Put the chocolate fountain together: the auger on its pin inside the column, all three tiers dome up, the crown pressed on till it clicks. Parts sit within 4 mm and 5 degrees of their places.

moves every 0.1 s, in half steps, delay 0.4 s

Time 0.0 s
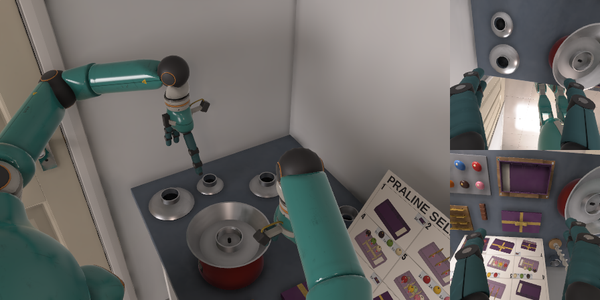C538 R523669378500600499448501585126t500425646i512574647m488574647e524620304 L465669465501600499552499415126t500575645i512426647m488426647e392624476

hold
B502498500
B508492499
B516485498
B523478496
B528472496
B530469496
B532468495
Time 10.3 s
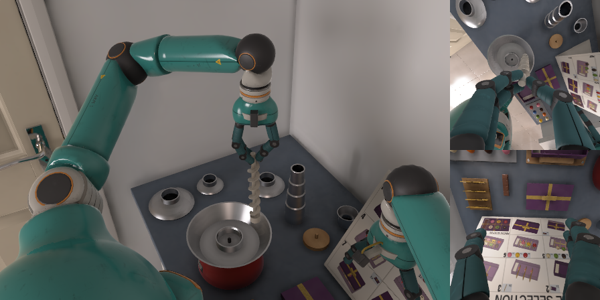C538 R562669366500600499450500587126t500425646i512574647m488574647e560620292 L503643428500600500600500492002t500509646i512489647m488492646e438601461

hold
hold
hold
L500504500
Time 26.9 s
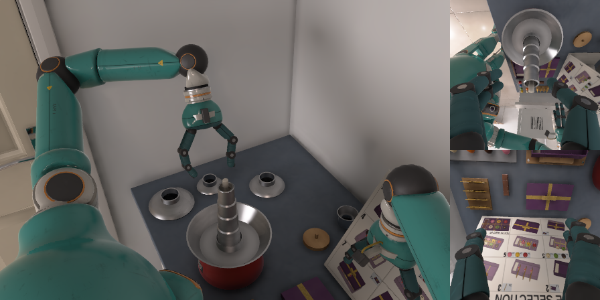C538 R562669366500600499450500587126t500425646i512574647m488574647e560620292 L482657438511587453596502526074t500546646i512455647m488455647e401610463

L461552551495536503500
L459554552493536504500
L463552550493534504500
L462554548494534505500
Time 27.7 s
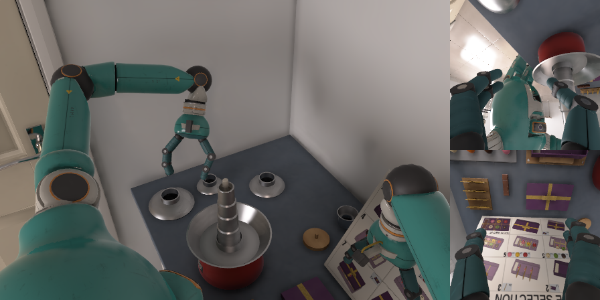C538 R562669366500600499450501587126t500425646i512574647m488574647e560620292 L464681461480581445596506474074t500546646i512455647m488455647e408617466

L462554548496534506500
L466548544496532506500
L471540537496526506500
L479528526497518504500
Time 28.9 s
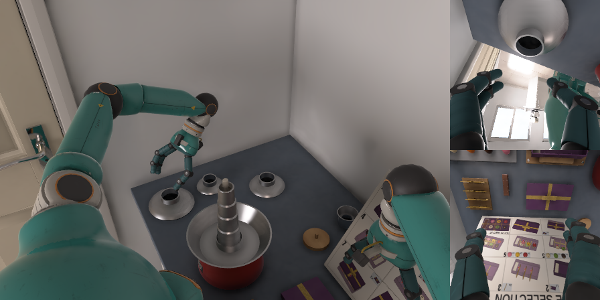C538 R562669366500600499450501587126t500425646i512574647m488574647e560620292 L448702481449574457572510431074t500546646i512455647m488455647e420630469

L500526500
L498536501e511508499
L497546499
L499550498
L497548499
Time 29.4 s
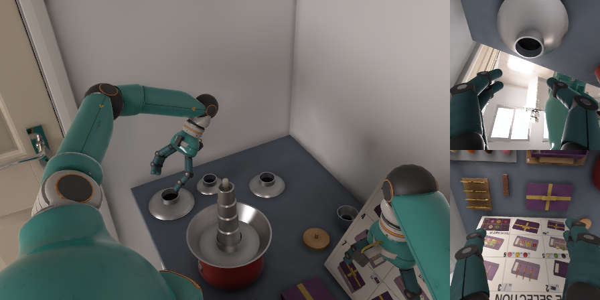C538 R562669366500600499450501587126t500425646i512574647m488574647e560620292 L448705481449574457572510432074t500546646i512455647m488455647e421631469

L500540500
L500528500
L500518500
hold
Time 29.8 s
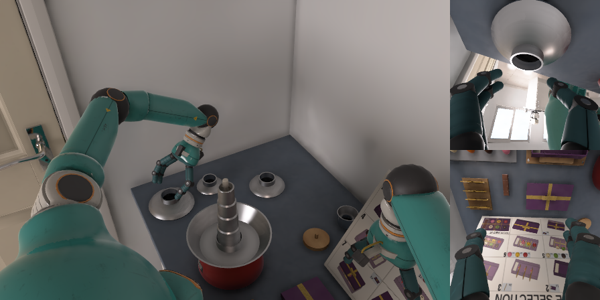C538 R562669366500600499450501587126t500425646i512574647m488574647e560620292 L447715481449574457572510432074t500546646i512455647m488455647e424636469

hold
hold
Lt500492500i500508500m500509500
Lt500488500i500512500m500512500
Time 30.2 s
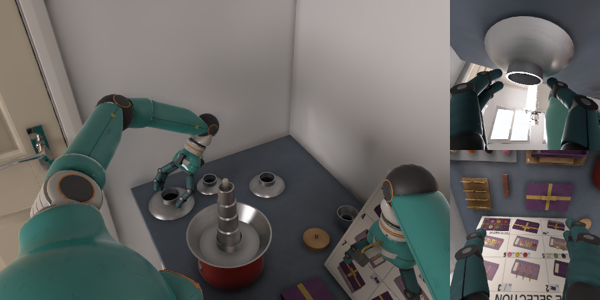C538 R562669366500600499450501587126t500425646i512574647m488574647e560620292 L447720481449574457572510432074t500546646i512455647m488455647e425638469

Lt500488500i500512500m500512500
Lt500497500i500502500m500502500
Lt500491498i500507499m500507499
Lt500481495i500515497m500513497
Lt500475492i500521495m500519495
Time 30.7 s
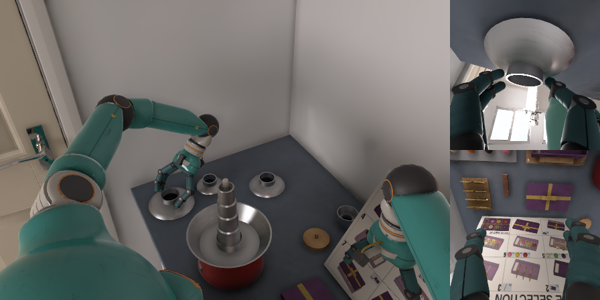C538 R562669366500600499450501587126t500425646i512574647m488574647e560620292 L447720481449574457572510432057t500537646i512463647m488464647e425638469

Lt500480494m500513497
Lt500480495i500521496
Lt500483496i500519497m500507499
Lt500485497i500517497m500505500
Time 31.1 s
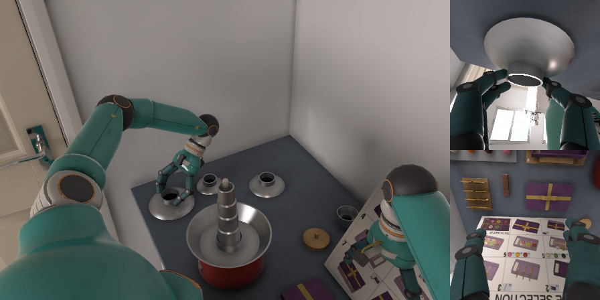C538 R562669366500600499450501587126t500425646i512574647m488574647e560620292 L447720481449574457572510432046t500531645i512464647m488474645e425638469

Lt500487497i500516497m500504500
Lt500489498i500515498m500503500
L500496500t500491498i500513498m500501500
L500488500t500492498i500512498m500500501
L500474500t500493498m500499500
L501456497t500493499i500511498
L505438493500496500500t500494499
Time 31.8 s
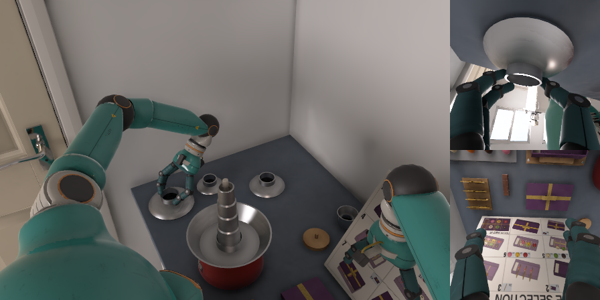C538 R562669366500600499450501587126t500425646i512574647m488574647e560620292 L447720481448574457572510432045t500531645i512464647m488475646e425638469

L512424487500490500500i500512498
L517418480500484500500t500493499i500514498
L523414470500480500500
L529412465498476501500
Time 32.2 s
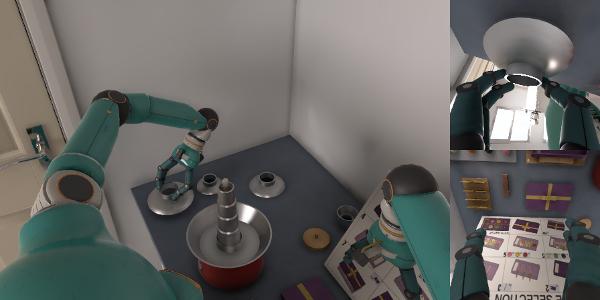C538 R562669366500600499450501587126t500425646i512574647m488574647e560620292 L448711480449574456573510432046t500532645i512464647m488474646e422633469

L533410463498474501500
L532410461498472501500t500491498i500511498
L530412462500472500500
L530412462500474500500
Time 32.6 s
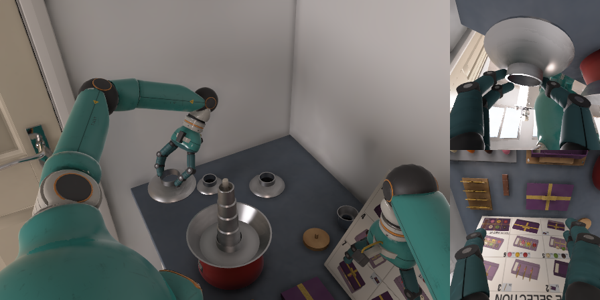C538 R562669366500600499450501587126t500425646i512574647m488574647e560620292 L453692474456575450582510444046t500533646i512465647m488474646e417625468

L530412462498474501500e487468493
L530414462498474501500e487468493
L532412461498472501500
L532412461498472501500
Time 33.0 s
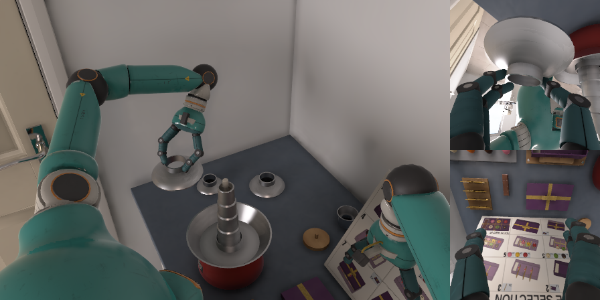C538 R562669366500600499450501587126t500425646i512574647m488574647e560620292 L460673466467575442592510462046t500532646i512464647m488474646e412618467

L530414462500474500500
L531424460500472500500
L534442456498470501500
L537460454497468499500
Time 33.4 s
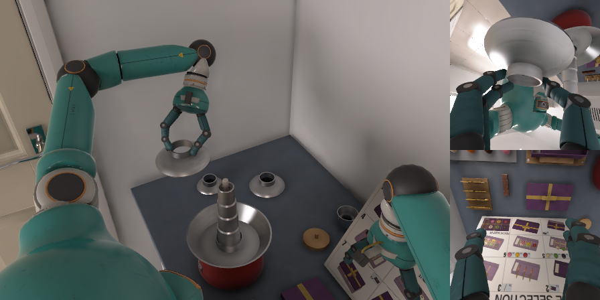C538 R562669366500600499450501587126t500425646i512574647m488574647e560620292 L467653457480574436598510481046t500532646i512464647m488474646e410612465

L539482453499468498500
L540496451500466500500
L539502449500464500500
L539504449499464498500
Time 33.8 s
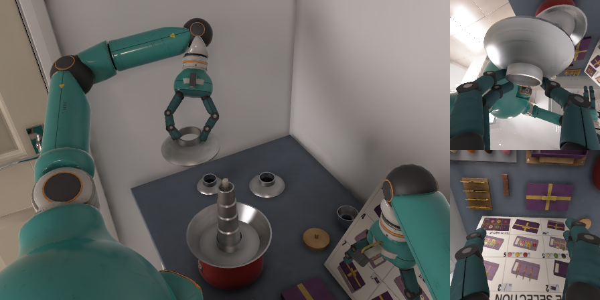C538 R562669366500600499450501587126t500425646i512574647m488574647e560620292 L475640447494574433599511503046t500532645i512464647m488474646e407609464

L539506449499464498500t500492498i500513498
L538506452500466500500
L537504457500470500500
L528504466499476498500
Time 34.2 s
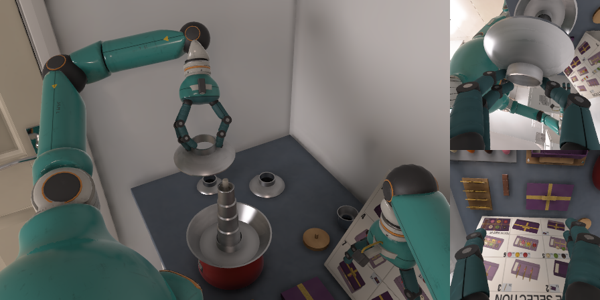C538 R562669366500600499450501587126t500425646i512574647m488574647e560620292 L484640436512574433595510528046t500532645i512464647m488474646e403608463

L518502478499484498500
L508500489500492500500m500501500
hold
hold
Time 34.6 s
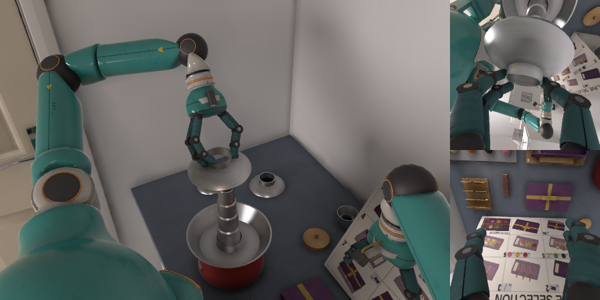C538 R562669366500600499450501587126t500425646i512574647m488574647e560620292 L491641426526573437587511549046t500532645i512464647m488474646e401608462

L500500500
hold
L500504500
L500510500
L500522500
L500536500498500501500
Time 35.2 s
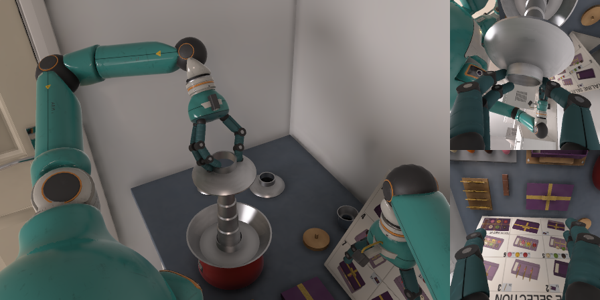C538 R562669366500600499450501587126t500425646i512574647m488574647e560620292 L493641425529573438585511552046t500532645i512464647m488474646e401608462

L503550501
L503562501
L502570499e501506502
L500574500e504506503
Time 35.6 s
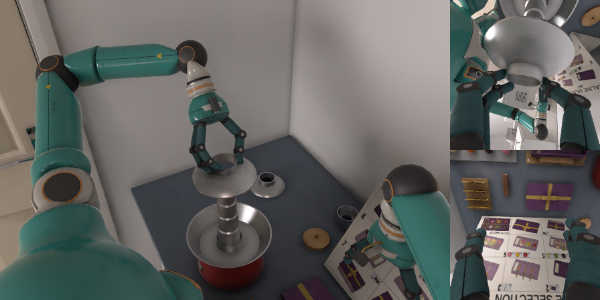C538 R562669366500600499450501587126t500425646i512574647m488574647e560620292 L493645425528573438585511552046t500532645i512464647m488474646e401609462

L500574500
L500574500498500501500
L500570500
L500560500
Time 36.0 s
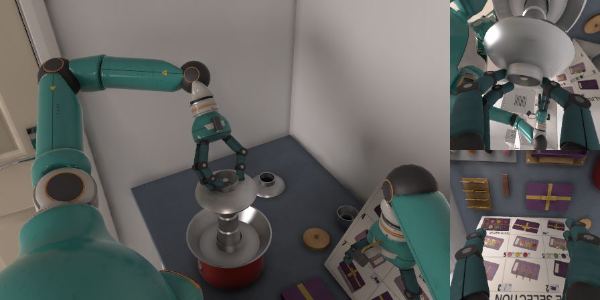C538 R562669366500600499450501587126t500425646i512574647m488574647e560620292 L493659425528573438585511552046t500532645i512464647m488474646e402610463

L500552500
L498544501
L498538501
L501534502502498499500
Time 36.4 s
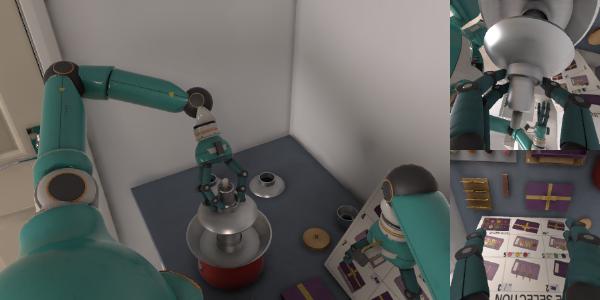C538 R562669366500600499450501587126t500425646i512574647m488574647e560620292 L493675425528572437585512551046t500532645i512464647m488474646e404614465

L501528502
L500518500t500490498i500514497m500505499
L500508500
hold
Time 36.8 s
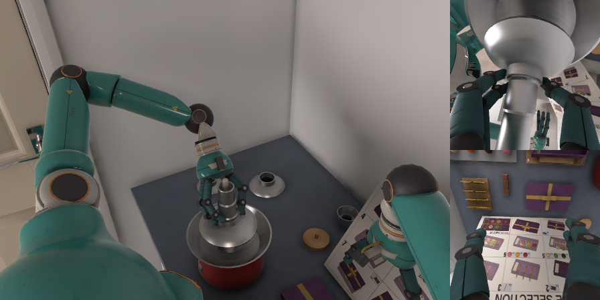C538 R562669365500600499450501587126t500425646i512574647m488574647e560620292 L493684425528572437585512552047t500532645i512465647m488472646e406617465

hold
L500502500t500495499i500507499m500502499
Lt500499500i500500501m500499500
Lt500502500i500499500m500498500
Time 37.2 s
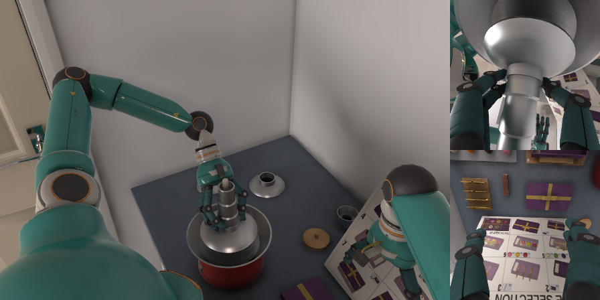C538 R562669365500600499450501587126t500425646i512574647m488574647e560620292 L493687425529573438584511552047t500532645i512465647m488473646e407617466

Lt500503500i500498500m500498500
Lt500504500i500497499m500497500
Lt500508500i500492499m500489500
Li500494500
Li500498500
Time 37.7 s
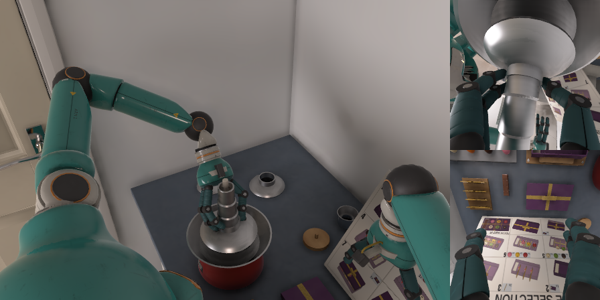C538 R562669366500600499450501587126t500425646i512574647m488574647e560620292 L493688425529573438584511552051t500534645i512463647m488470646e407617466

Li500501500
hold
hold
hold
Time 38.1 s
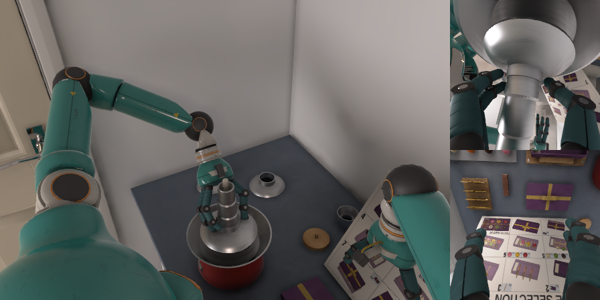C538 R562669366500600499450501587126t500425646i512574647m488574647e560620292 L493688425529573438584511552066t500542645i512457647m488461646e407617466

L498492505t500501500m500499500
L494484514
L488470526
L482456536m500499501
L476444546
L474440551501500502500
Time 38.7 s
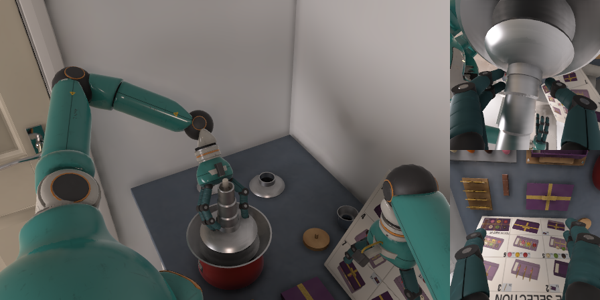C538 R562669366500600499450501587126t500425646i512574647m488574647e560620292 L492686426529573438584511552067t500543645i512458646m488459646e405617465

L475440553
L480448555503500501500
L496468558506498504500
L513494561511496504500
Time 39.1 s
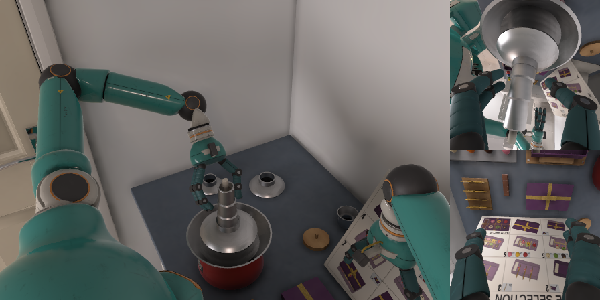C538 R562669366500600499450500587126t500425646i512574647m488574647e560620292 L488675436529573438584511553068t500543645i512458646m488458647e399613463

L531520565513496504500
L544542570517494507500e555508515
L551552571520492508500e564512520
L554554571520490508500e566518516
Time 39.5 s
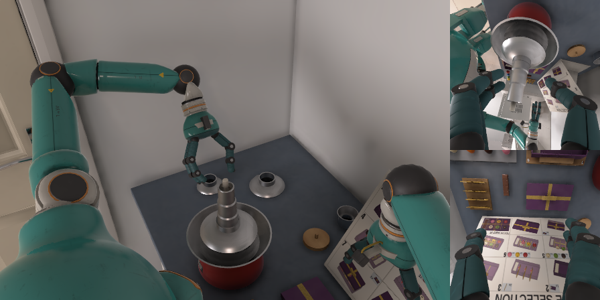C538 R562669365500600499450501587126t500425646i512574647m488574647e560620292 L487668449529576442583510554068t500543645i512458646m488458647e399612463

L553558570518490509500
L554556571520490508500
L554554571520490508500
L554556571520490508500
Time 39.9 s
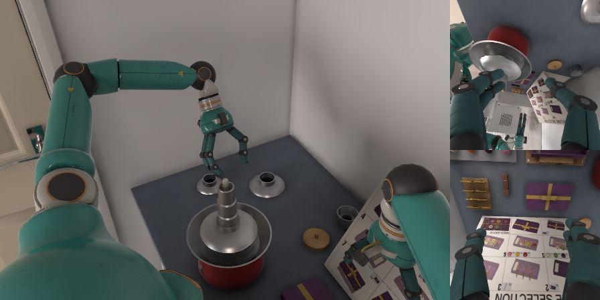C538 R562669366500600499450501587126t500425646i512574647m488574647e560620292 L497678464527585454580507560068t500543645i512458646m488458647e412615466

L554556571520490508500
L553556570518490509500
L548550563518490509500
L541544555515492508500
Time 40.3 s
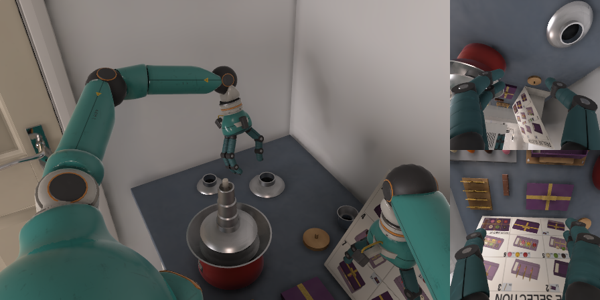C538 R562669366500600499450501587126t500425646i512574647m488574647e560620292 L509690480524591467575504566068t500543645i512458646m488458647e429622468

L529532539512494505500
L518520522508496503500
L508508512
L502504504
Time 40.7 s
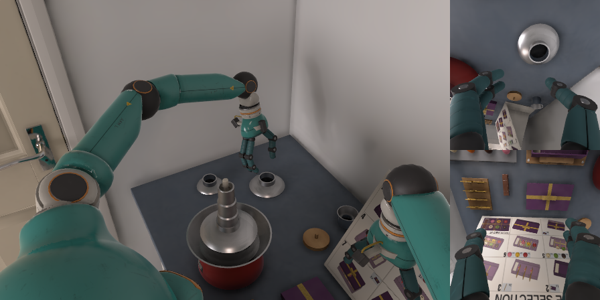C538 R562669366500600499450501587126t500425646i512574647m488574647e560620292 L520701494519596480571500571068t500543645i512458646m488458647e447630464

hold
hold
L500506500
L500512500
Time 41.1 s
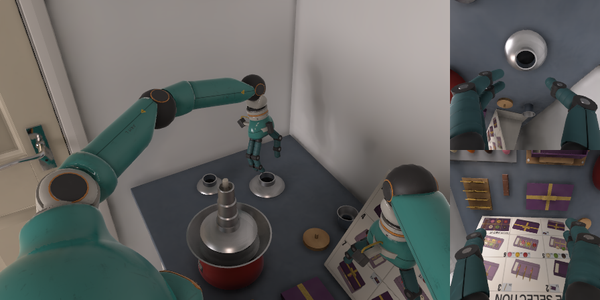C538 R562669366500600499450501587126t500425646i512574647m488574647e560620292 L522703497519597484569499572068t500543645i512458646m488458647e452632463

L500524500
L499536503
L497546504
L498550501
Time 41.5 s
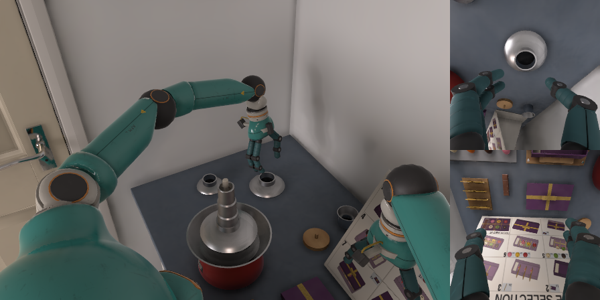C538 R562669366500600499450501587126t500425646i512574647m488574647e560620292 L522705497519597484569499572068t500543645i512458646m488458647e452633463

L498548501
L499540503
L497528504
L498518501
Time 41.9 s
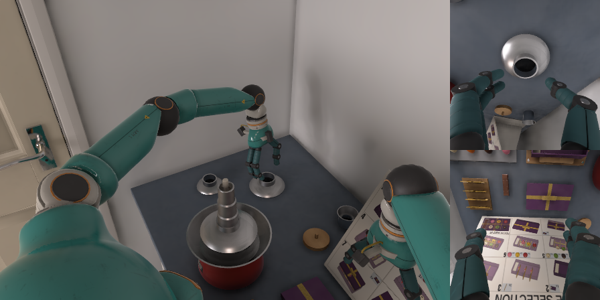C538 R562669366500600499450501587126t500425646i512574647m488574647e560620292 L521714498519597484569499572068t500543645i512458646m488458647e454639462

hold
L500502500
hold
hold
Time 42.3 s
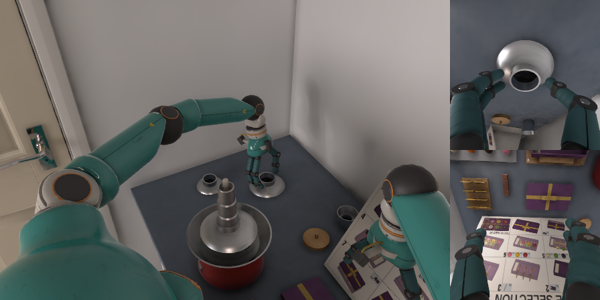C538 R562669366500600499450501587126t500425646i512574647m488574647e560620292 L521721498519597484569499572068t500543645i512458646m488458647e456643461

Lt500492500i500508500m500508500
Lt500488500i500512500m500512500
Lt500488500i500512500m500512500
Lt500497500i500502500m500502500
Lt500490498i500507499m500507498
Lt500481494i500514496m500514496
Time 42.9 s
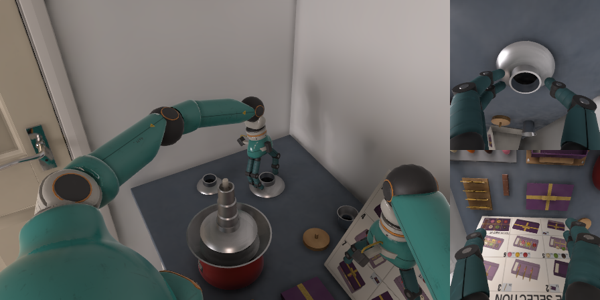C538 R562669366500600499450501587126t500425646i512574647m488574647e560620292 L521721498519597484569499572056t500537645i512464647m488464647e456643461

Lt500474492i500520495m500519495
Lt500477492
Lt500475492i500520496m500520495
Lt500476492
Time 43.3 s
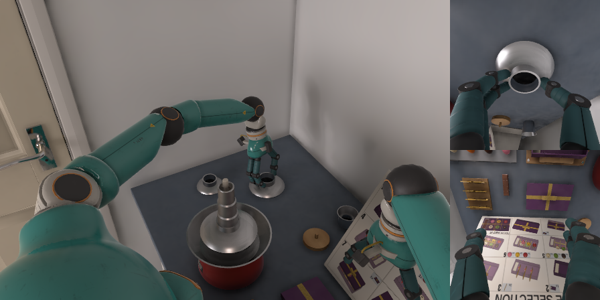C538 R562669366500600499450501587126t500425646i512574647m488574647e560620292 L521721498519597484569499572045t500531645i512469646m488470646e456643461

L500502500500500500500t500477493i500519496m500519495
Lt500478493i500518496m500518495
Lt500479493i500517496
L500498500t500479494m500517496
L500490500t500480494i500516496m500516496
L500472500
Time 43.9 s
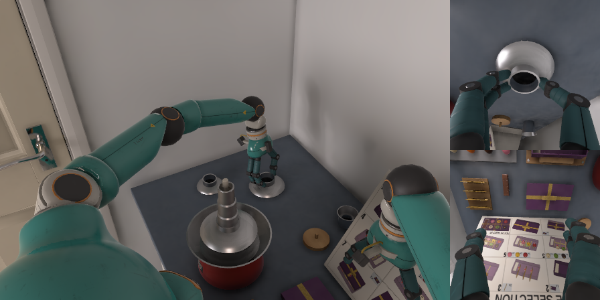C538 R562669365500600499450501587126t500425646i512574647m488574647e560620292 L521721498518597484569499572043t500530645i512470646m488470646e456643460

L499450498
L496432488500502500500
L492420479500506500500e464436514
L487414466500512500500
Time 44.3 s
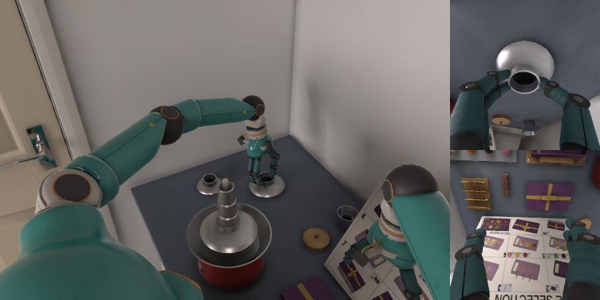C538 R562669366500600499450501587126t500425646i512574647m488574647e560620292 L521718498518597484569499572043t500530645i512470646m488470646e455641461

L484410454498516501500
L478410448498516501500
L479408445500516500500
L478406444500518500500
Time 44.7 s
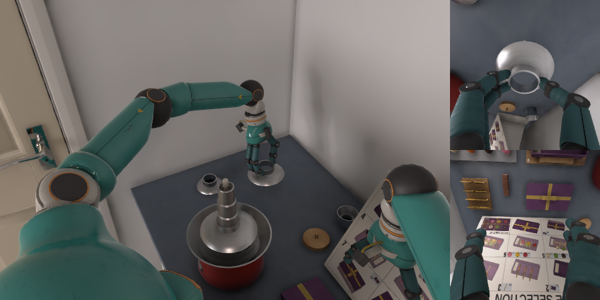C538 R562669366500600500450500587126t500425646i512574647m488574647e560620292 L519701494518597483573498569043t500530645i512470646m488470646e447628464

L478406444498518501500
L478410444498518501500
L480410443498518501500
L479410445498518501500
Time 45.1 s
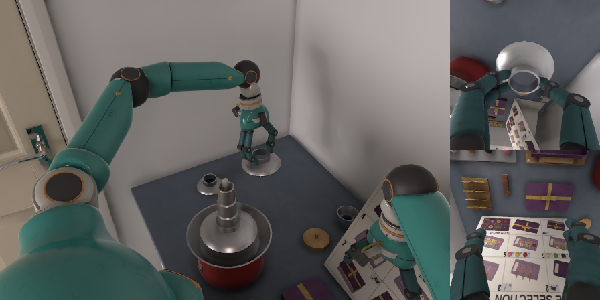C538 R562669366500600499450501587126t500425646i512574647m488574647e560620292 L514681482515597482581498559043t500530645i512470646m488470646e436616466

L479408445498518501500e482464491
L478410444498518501500e481462489
L478418439498518501500
L475432432498522501500
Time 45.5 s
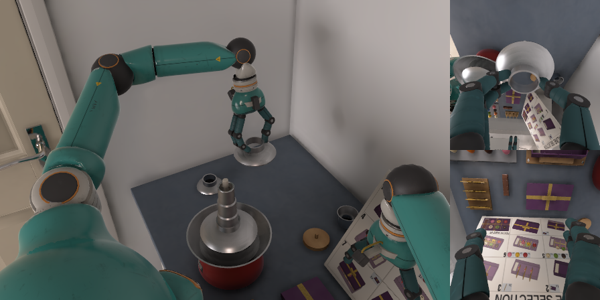C538 R562669366500600499450501587126t500425646i512574647m488574647e560620292 L510662469513597479588499548043t500530645i512470646m488470646e429609465

L470454423498524501500
L468476415500526500500
L464494406500530500500
L464506406498530501500
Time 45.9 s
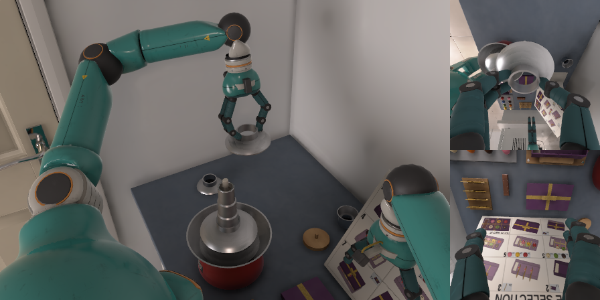C538 R562669365500600499450501587126t500425646i512574647m488574647e560620292 L504644456509597477594499534043t500530645i512470646m488470646e425602463

L469508417498526501500
L477506436498520501500
L485504456498514501500
L491502478498508501500
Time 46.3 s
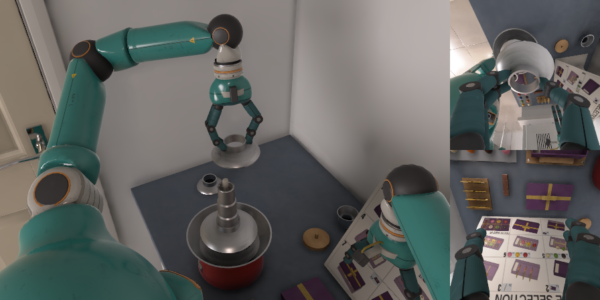C538 R562669366500600499450501587126t500425646i512574647m488574647e560620292 L496642436504597476599499514043t500530645i512470646m488470646e421600462

L497500490
hold
L500500500
hold
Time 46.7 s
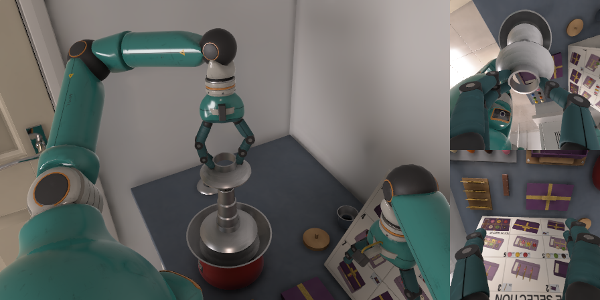C538 R562669366500600499450501587126t500425646i512574647m488574647e560620292 L492643426501597476600500503043t500530645i512470646m488470646e421600462

L500502500
L500506500
L502516499e499496498
L502526499503500501500
L502536499
